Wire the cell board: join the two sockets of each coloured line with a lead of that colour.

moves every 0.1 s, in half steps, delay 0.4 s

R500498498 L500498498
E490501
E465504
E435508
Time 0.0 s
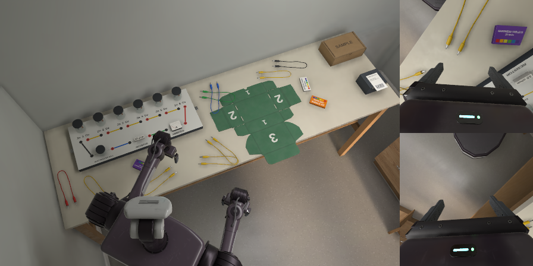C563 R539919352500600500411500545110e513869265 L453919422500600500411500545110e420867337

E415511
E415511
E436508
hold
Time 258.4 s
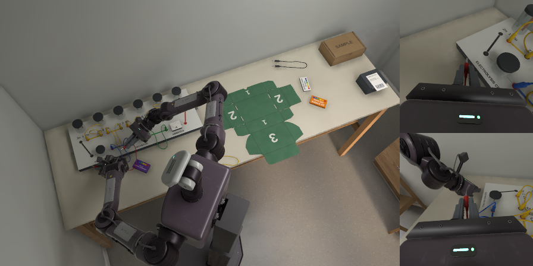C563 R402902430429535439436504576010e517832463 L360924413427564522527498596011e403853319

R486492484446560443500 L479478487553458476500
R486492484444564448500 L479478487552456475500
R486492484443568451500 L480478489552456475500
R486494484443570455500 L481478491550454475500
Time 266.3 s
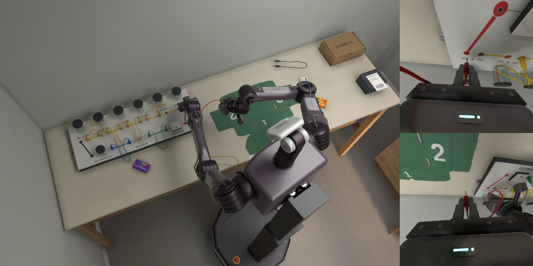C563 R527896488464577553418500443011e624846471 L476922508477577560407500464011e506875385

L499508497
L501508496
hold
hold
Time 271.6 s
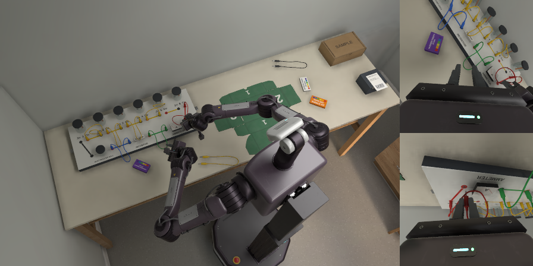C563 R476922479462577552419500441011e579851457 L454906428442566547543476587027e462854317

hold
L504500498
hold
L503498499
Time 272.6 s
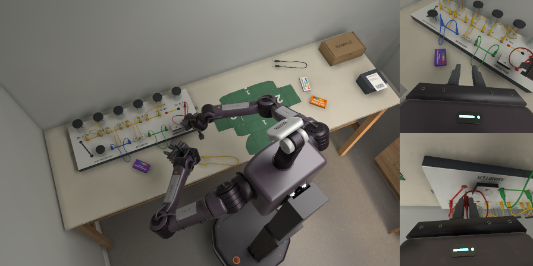C563 R476922479462577552419500441011e579851457 L454906427439565546560500580027e460852319

hold
R503490499
R504482498
R506474495
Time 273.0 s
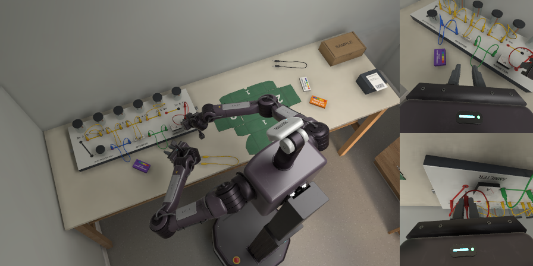C563 R477922480462577552419500441011e580851457 L455906427439565546560500580027e460853320

R507472490e498490503
R511482476e497494501
R515496464
R512508472
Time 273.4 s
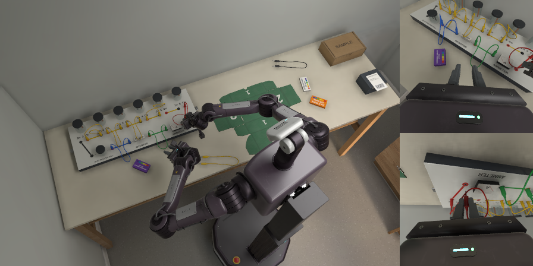C563 R477918480462577552419500441011e580851458 L455906427439565546560500580027e460853320

R508518484
R505528493
R503534499
R503526499
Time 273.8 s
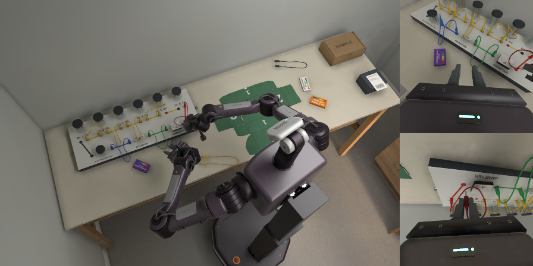C563 R479917474462577552419500441011e581850458 L455906427439565546560500580027e460853320

R504516498
R503508499
R502502504
R500498514
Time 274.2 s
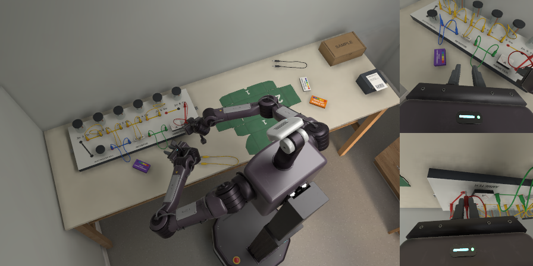C563 R479924473462577552419500441011e581853457 L455906427439565546560500580027e460853320

R495498525
R493498532
R494496534
R492496533
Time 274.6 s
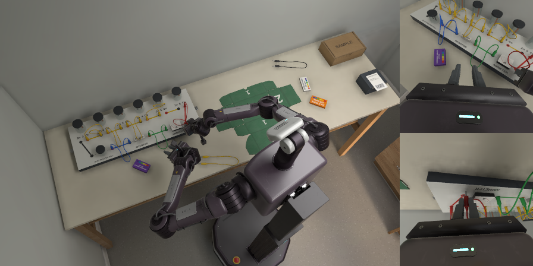C563 R479925475462577552419500441011e581853457 L455906427439565546560500580027e460853320

R492496529e483488496
R496498519
R502498508
R507496497
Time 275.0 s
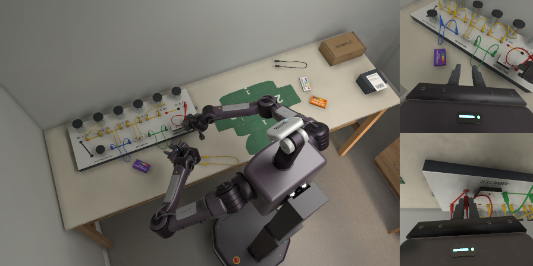C563 R477925482462577552419500441010e579852456 L455906427439565546560500580027e460853320

R509494487
R511494481
R512492479
R508494484
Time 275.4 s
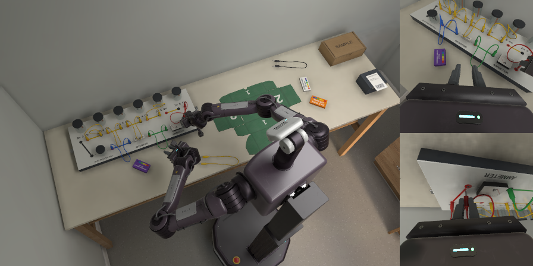C563 R476925485462577552419500441010e578850456 L455906427439565546560500580027e460853319

R506498492
hold
hold
hold
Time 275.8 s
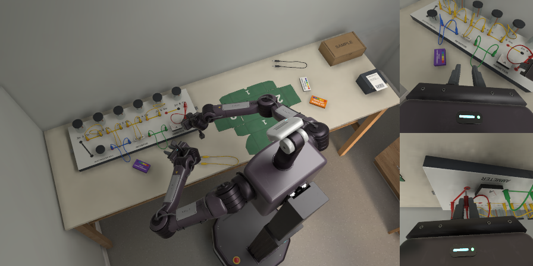C563 R478924481462577552419500441010e580851457 L455906427439565546560500580027e460853319

R502500497
R502502494
R502504494
R501506496
R501508498
R503508499
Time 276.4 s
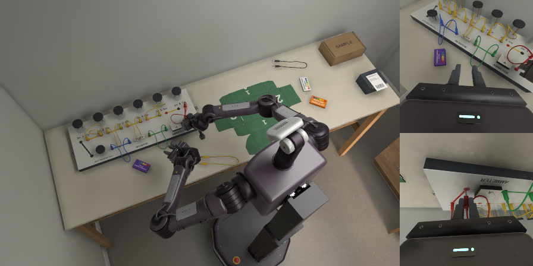C563 R477924480462577552419500441010e579851457 L455906427439565546560500580027e460853319

R503510499
R503512499 L502500501
hold
hold
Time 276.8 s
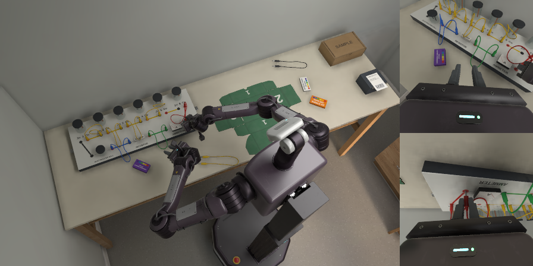C563 R477925480462576553419501441010e579852456 L455906427439565546560500580027e460853320

R503506499
R503500499
R503494499
R503490499
R504490501
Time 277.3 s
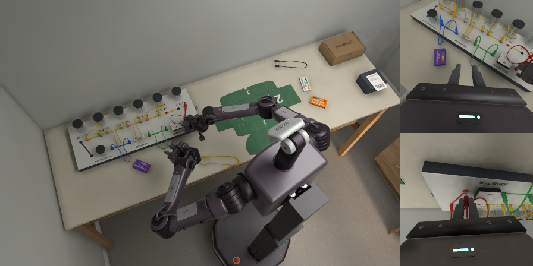C563 R477925480462576553419501441010e579852456 L455906427439565546560500580027e460853320

R504494501
R504500501
R504506501
R503510499
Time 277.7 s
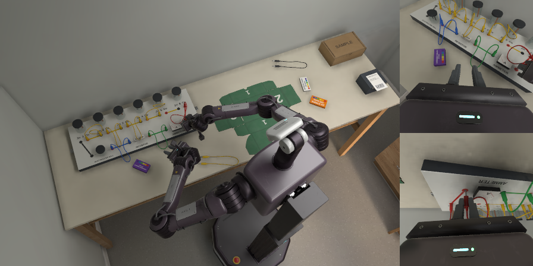C563 R477924480462577552419500441010e579852457 L455906427439565546560500580027e460853319

R501512498
R504510498
hold
R504502498
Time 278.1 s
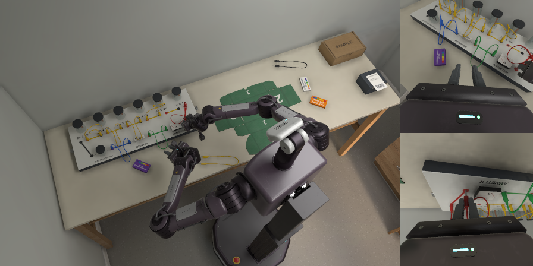C563 R477925480462576552419500441010e579852457 L455906427439565546560500580027e460853319

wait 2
R504508498
R504516498e490498493
R504526498
R504530498
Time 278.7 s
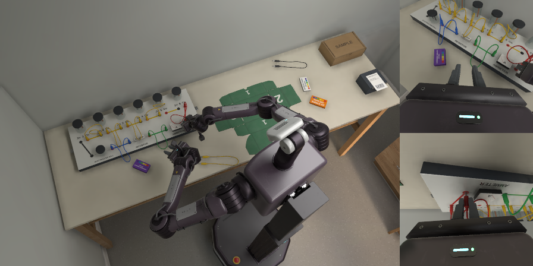C563 R477926480462576553419500441010e579852456 L455906427439565546560500580027e460853320

R503534499
R503532499
hold
hold
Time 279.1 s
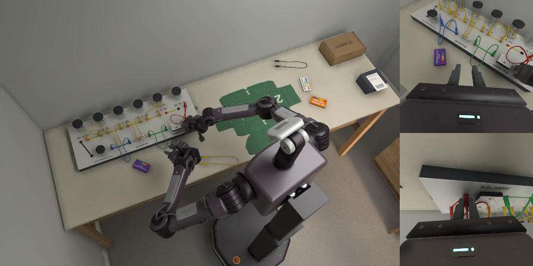C563 R477929480462576553419500441010e578852456 L455906427439565546560500580027e460853320

R506522499
R506512499
R504502498
R504494498
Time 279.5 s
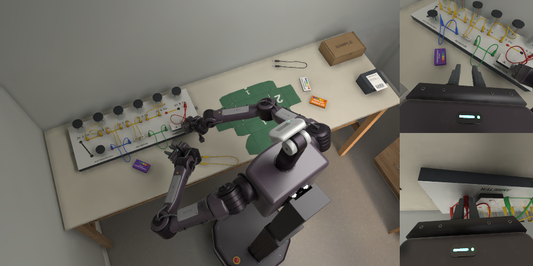C563 R477930480461575554419500442011e578853455 L455906427439565546560500580027e460853320

hold
R504492498
hold
L504498498
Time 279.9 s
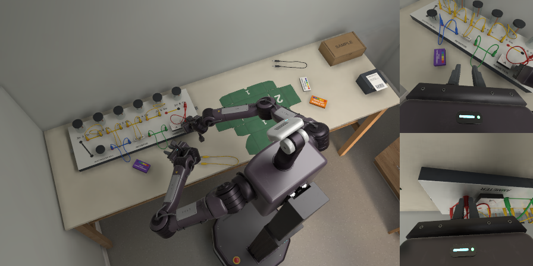C563 R477930480462576552419500441010e578853455 L455907427439565546560500580027e460853320

hold
R504496498
R504498498500500500510
hold
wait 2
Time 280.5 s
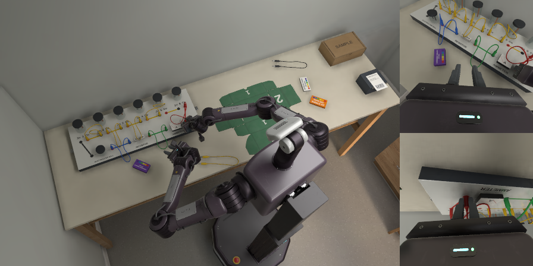C563 R477930480462577552419500441010e579853456 L455906427439565546560500580027e460853319

hold
hold
R503498499
R505488496
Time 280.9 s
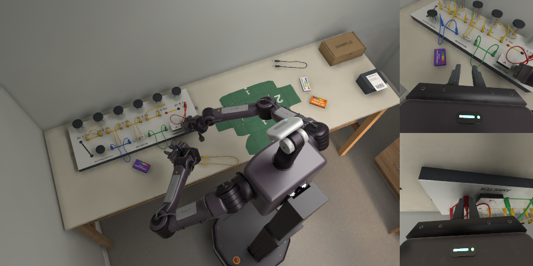C563 R477930480462577552419500441019e578853455 L455906427439565546560500580027e460853320

R510472490
R518444481e513486516 L504498501
R526422472e518486520 L512498501
R531422475e521490519 L536498508501502498500
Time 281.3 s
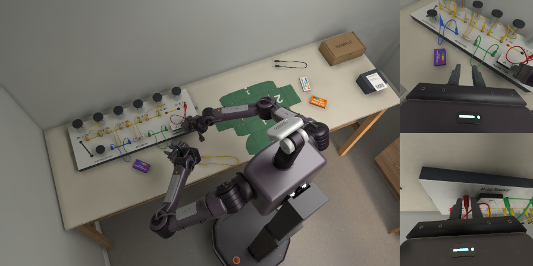C563 R477929480462577552419500441020e579853456 L455906427439565546560500580027e460853320

R538434487501498498500e524492519 L564498517502506497504
R550442505506484492500 L592498524503508495500
R562446518513466485506 L608498530505508493500
R576440527522444474500 L602498528503506495500
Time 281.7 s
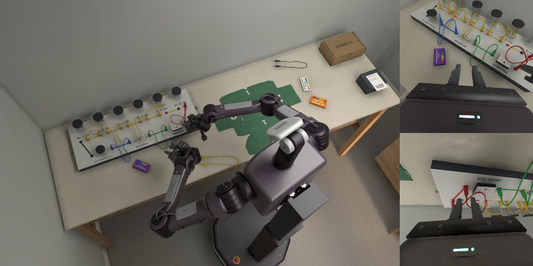C563 R482914475462577552419500441020e584851460 L458906428440565546560499580027e461854321

R585430531528428466500 L582498522503506495500
R585428531531422465500 L548500511
R580432528535418466500e605432528 L518500502
R569446520537418467500e597438518
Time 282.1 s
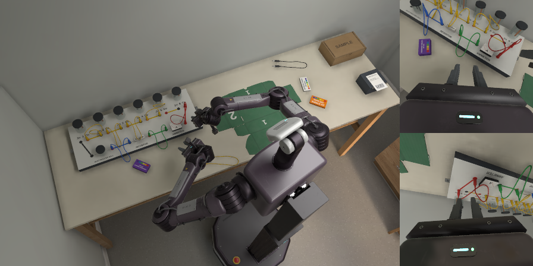C563 R494901478458576549438516423020e597844469 L479906434445566551564494576031e462861331

R557460512539420471500
R547476506540420474500
R539488500541420475500
R531496497545422477500
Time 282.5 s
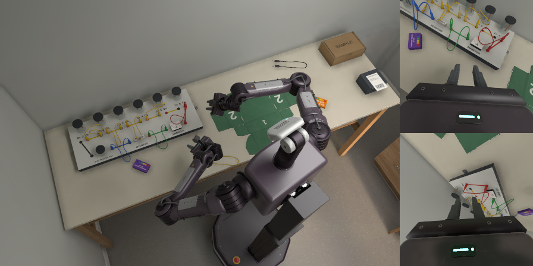C563 R512887484449576541500547412026e619829475 L485906436447566553565493575031e463862334

R526504494548422479500
R516516484548422482500e536492490
R504532476549422485500e522498493
R493548468551422486500
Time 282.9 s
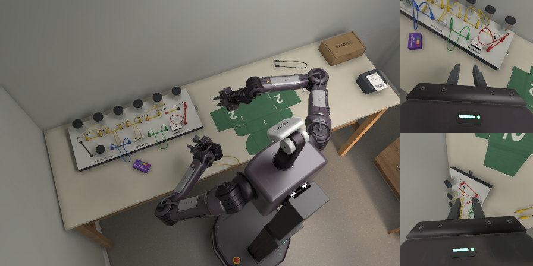C563 R520884485442575532556565448026e635825474 L485906436447566553565492575031e463863334

R484560463554424488500
R483562462554424491500
R485558465556424492500
R493546471558426496500e489506502
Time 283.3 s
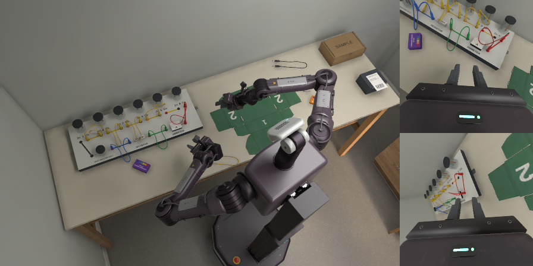C563 R522891480434572522575564515026e641825472 L485906436447566553565493575031e463862334

R501532477559428499500e499496502
R505516486558430501500
R505506493555436501500
R502500497540454501500 L501498498
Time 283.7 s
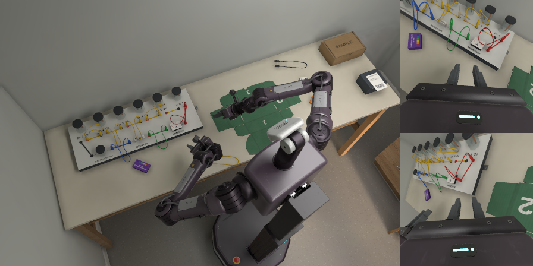C563 R518903474429569514556543571026e639828473 L485906436447567553565493575031e463863334

R502498497523474501500
hold
hold
R499498497500500500500
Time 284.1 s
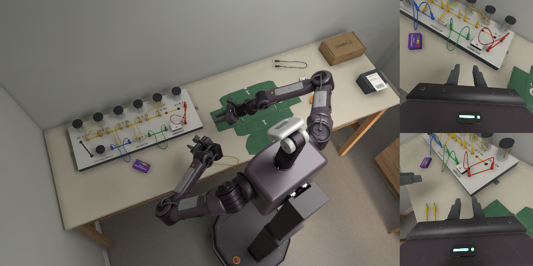C563 R519906472424565505510504599026e639827473 L485906436447566553565493575031e463862334

hold
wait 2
R499500497 L499500497
hold
hold
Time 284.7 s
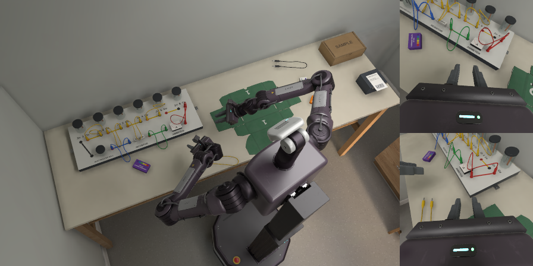C563 R519906471424564504505500600026e639827473 L485906436447566553565493575031e463862334

L499498497
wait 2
B498497502
B493489510
B486477521
B480465531
